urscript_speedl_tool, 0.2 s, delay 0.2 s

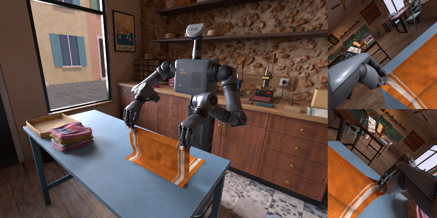R -164 359 852, -10 98 -16, -53 -19 -83, 0, tips 15 42 124, 24 56 125, 6 55 126, -13 49 121. L 95 359 658, -13 98 -13, 69 18 70, 0, tips 15 -36 124, 24 -50 125, 6 -50 126, -13 -48 121. Base. Camera 562, 1 30 95, 100 -2 0

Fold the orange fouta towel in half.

speedl(in_tool([-0.001, -0.091, 0.014, -0.07, -0.03, 0.00]), a=5) # right
rq_move(254) # right
set_thumb([0.000, 0.000, 0.000]) # right
set_index([0.000, 0.000, 0.000]) # right
set_middle([0.000, 0.000, 0.000]) # right
set_ring([0.000, 0.000, 0.000]) # right
speedl(in_tool([0.013, 0.089, 0.011, 0.06, -0.03, -0.02]), a=5) # left
rq_move(255) # left
set_thumb([0.000, 0.000, 0.000]) # left
set_index([0.000, 0.000, 0.000]) # left
set_middle([0.000, 0.000, 0.000]) # left
set_ring([0.000, 0.000, 0.000]) # left
set_base([0.000, 0.000, 0.00])
